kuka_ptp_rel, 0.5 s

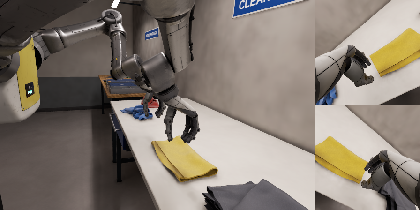R joints 100 67 -106 113 -113 53 -102, 574 -210 975, -11 0 -99, 99 0 -11, 35, tips 14 25 134, 24 77 135, 6 76 136, -11 77 132. L joints 109 44 -119 127 52 -57 121, 574 50 975, -10 0 -99, -99 0 10, 35, tips 14 -25 134, 25 -76 136, 6 -76 135, -11 -77 132. Torso joints 732. Base. Camera 309 -734 1227, 33 91 -24, 94 -33 3

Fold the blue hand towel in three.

R: PTP_REL {A1 3.28, A2 0.39, A3 1.72, A4 -6.11, A5 6.18, A6 0.03, A7 -7.85}
R: GRIP(34.5)
L: PTP_REL {A1 4.49, A2 1.33, A3 1.42, A4 -4.72, A5 6.75, A6 2.18, A7 -7.35}
L: GRIP(35.0)
SET_torso({t1 0.9})
